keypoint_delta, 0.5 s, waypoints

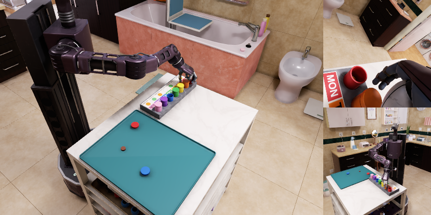R 147 748 1048, 0 100 -1, 100 0 -5, 51, tips 13 6 104, 20 70 106, 5 71 106, -8 35 49, -18 34 44. Base. Camera 823, 1 67 74, 100 -1 0

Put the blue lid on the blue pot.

R480471450496501504506500498t500498500i500505500m500503500r500499505l500500505 B500500500
